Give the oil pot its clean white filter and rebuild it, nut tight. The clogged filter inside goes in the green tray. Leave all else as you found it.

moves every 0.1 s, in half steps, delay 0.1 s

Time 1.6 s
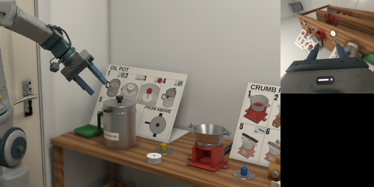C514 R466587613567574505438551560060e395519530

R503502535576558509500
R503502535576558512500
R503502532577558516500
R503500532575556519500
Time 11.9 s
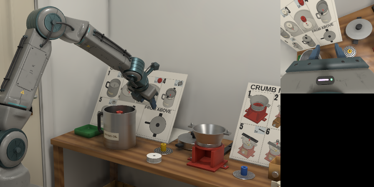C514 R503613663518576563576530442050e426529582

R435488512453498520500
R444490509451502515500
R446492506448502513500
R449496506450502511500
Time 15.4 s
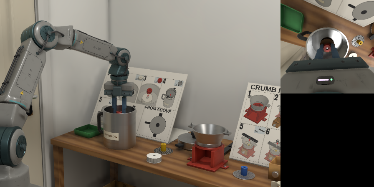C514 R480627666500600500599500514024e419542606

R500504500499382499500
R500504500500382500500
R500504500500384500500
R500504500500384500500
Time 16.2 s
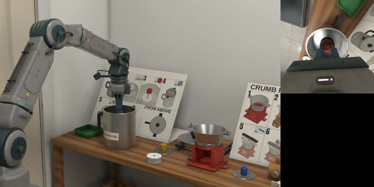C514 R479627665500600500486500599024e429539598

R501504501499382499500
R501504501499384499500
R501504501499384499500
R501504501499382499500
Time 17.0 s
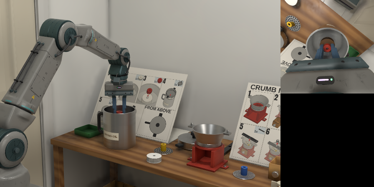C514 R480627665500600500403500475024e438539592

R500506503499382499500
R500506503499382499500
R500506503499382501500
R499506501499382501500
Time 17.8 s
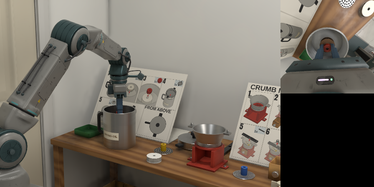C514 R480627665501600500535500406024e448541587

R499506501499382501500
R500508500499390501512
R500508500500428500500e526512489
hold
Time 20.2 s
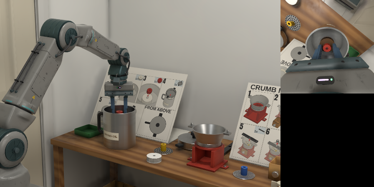C514 R480627666500600500401500516036e435539594

R499498499501616501500
R500500500501616501500
R500500500500616500500
R500500500500616500500
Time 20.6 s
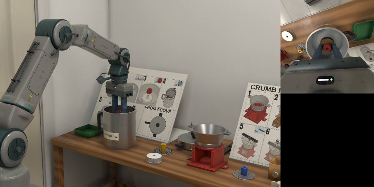C514 R480627666500600500446500584036e431539597

R500500500501616501500
R500498500501616501500
R500500500501616501500
R500500500500616500500
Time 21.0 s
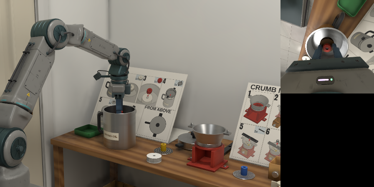C514 R480627666500600500525500597036e426540600

R500500500500616500500
R500500500501616501500
R500500500501616501500
R501498499500618500500
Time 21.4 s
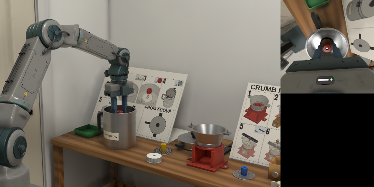C514 R480627666500600500589500546036e422541604

R500498500500618500500
R500500500500616500500
R500500500501616501500
R500500500501608501500e473516524
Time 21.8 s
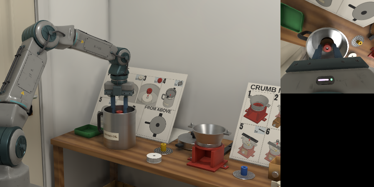C514 R480627666500600500589500455036e417544608

R500500500500570500500
hold
R500500500500504500500
R500500500500500500464
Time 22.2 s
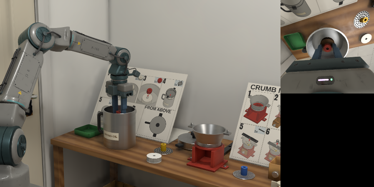C514 R480627666500600500571500430036e414545610

hold
hold
hold
R500500500500492500500
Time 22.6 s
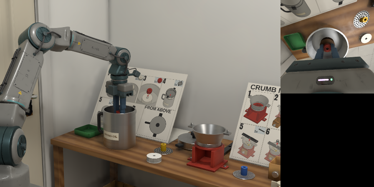C514 R480627666500600500571500430024e414545610

R500500500500454500500
R500500500500410500500
R500500500500388500500
R500500500499384499500
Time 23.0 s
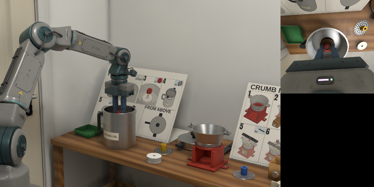C514 R480627666500600500594500465024e417543607

R500500500499384499500
R500500500500384500500
R500500500500384500500
R500500500500384500500
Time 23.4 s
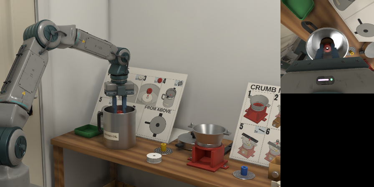C514 R479627666500600500584500555024e422541604

R500500500500384500500
R500500500500384500500
R501500501500382500500
R501500501499382499500
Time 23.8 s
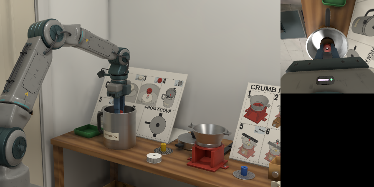C514 R479627666500600500515500599024e427540600

R501500501499384499500
R501500501500384500500
R501500501500384500500
R501500501500384500500
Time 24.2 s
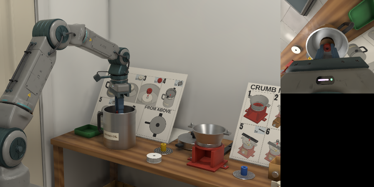C514 R480627665500600500445500584023e431539597

R501500501499384499500
R501500501499384499500
R500500500499384499500
R500500500499384499500
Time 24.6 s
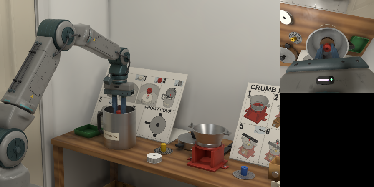C514 R480627665500600500401500516023e436539593

R500500500499382499500
R500500500499382499500
R500500500500384497500
R500500500500384497500
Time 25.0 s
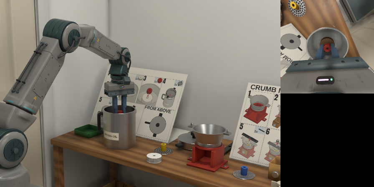C514 R480626665499600500429500430023e441539591

R500500500500384497500
R500500500500384497500
R500500500499384499500
R500500500499384499500
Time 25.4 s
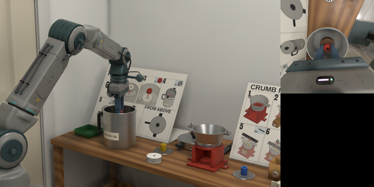C514 R480626665500600500494500400023e446541588

R500500500499384499500
R500500500499384499500
R500500500499384499500
R500502500499392499513
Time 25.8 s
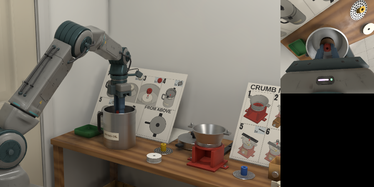C514 R480626665500600500569500428023e451542585

R500500500499428499500e525512490
hold
R500500500
R500500500500500500500
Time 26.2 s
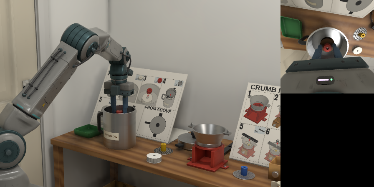C514 R480626666500600500593500463036e454544584

R500500500
hold
hold
R500500500500548500500
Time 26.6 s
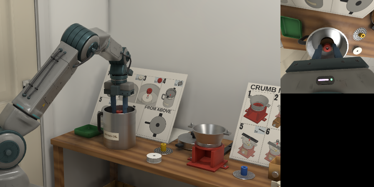C514 R480626666500600500593500463036e454544584

R500500500500594500500
R499500501503614500500
R500500500503616500500
R501498499501616501500
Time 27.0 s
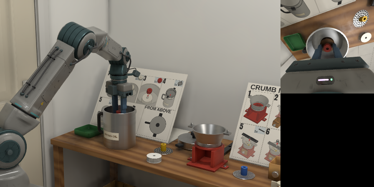C514 R480626666500600500544500410036e449542586

R500498500500616500500
R500498500500616500500
R500498500501616499500
R500500500501616501500
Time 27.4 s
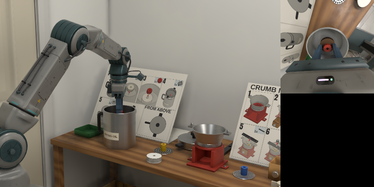C514 R480626666500600500463500407036e444540589

R500500500501616501500
R500500500501616501500
R500500500500616500500
R500500500500618500500
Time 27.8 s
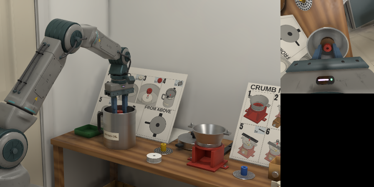C514 R480626666500600500411500455036e439539592

R500500500500618500500
R500500500501616501500
R500500500501616501500
R500500500500616500500
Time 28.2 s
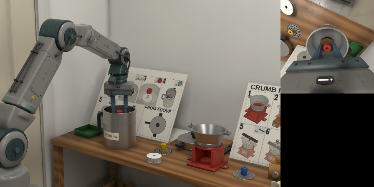C514 R480626666500600500407500536036e434539595

R499498499500616500500
R500500500500616500500
R501500499503616500500
R500500500503616500500
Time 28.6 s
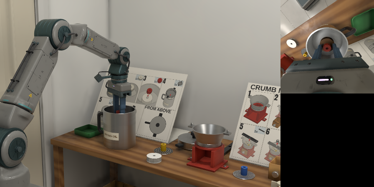C514 R480626666500600500464500593036e430539598

R500498500501616501500
R500500500500616503500
R500502500500616500500
R499500499500616500500
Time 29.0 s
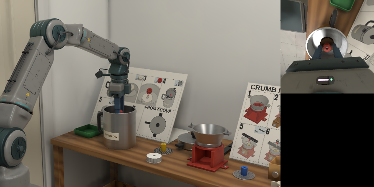C514 R480626666500600500545500589036e425540601

R499500499501616501500
R500500500501618501500
R500500500500618500500
R500500500500616500500
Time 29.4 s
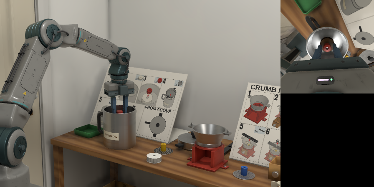C514 R479626666500600500599500516036e421542604

R500500500500616500500
R500500500501616501500
R500500500501608501464e473516524
R501500499500570500500
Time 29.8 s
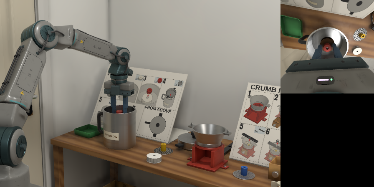C514 R479626666500600500584500447036e416544609

hold
R500500500500504500500
R500500500500492500500
R500500500499454499500
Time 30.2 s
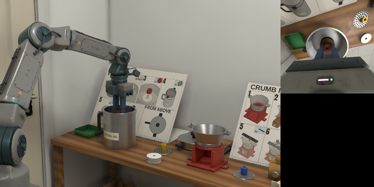C514 R480626666500600500572500431024e415545609

R500500500499412499500
R500500500500388500500
R500500500500384500500
R500500500499384499500
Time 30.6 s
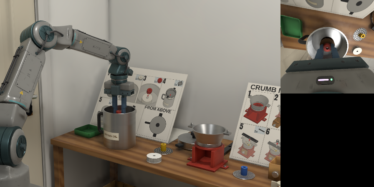C514 R480626665500600500599500485024e419542606

R500500500499384499500
R500500500500384500500
R500500500500384500500
R500500500499384499500
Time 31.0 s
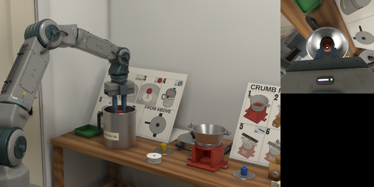C514 R480626665500600500578500563023e424541602

R500500500499384499500
R500500500499384499500
R500500500499384499500
R500500500500384500500
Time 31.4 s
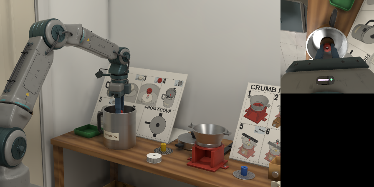C514 R480626665500600500496500600023e428539599

R500500500500384500500
R500500500499384499500
R500500500499384499500
R500500500499384499500
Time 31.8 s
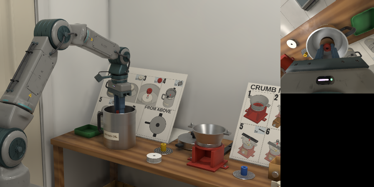C514 R480626666500600500430500572023e433539596

R500500500499384499500
R500500500499384499500
R500500500499384499500
R500500500499384499500
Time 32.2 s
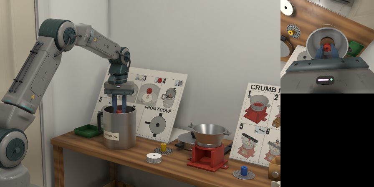C514 R480626666499600500401499487023e437539593

R500500500499384499500
R500500500500384497500
R500500500500384497500
R500500500500384497500
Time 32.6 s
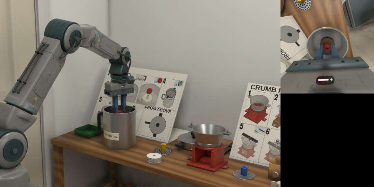C514 R480626665499600500443500418023e442540590

R500500500500384497500
R500500500500384497500
R501500501499384499500
R501500501499384499500
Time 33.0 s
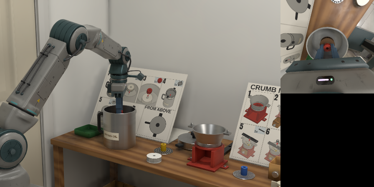C514 R480626665500600500522500403023e447541587

R501500501499384499500
R500498500499384499500
R500496500499392499500
R500492500500428500500e526510486
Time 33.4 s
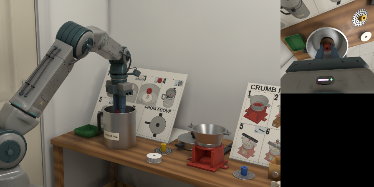C514 R480626665500600500581500442023e452543585

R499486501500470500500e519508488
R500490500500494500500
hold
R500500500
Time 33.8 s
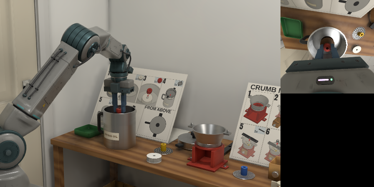C514 R480624666500600500592500462023e454544583

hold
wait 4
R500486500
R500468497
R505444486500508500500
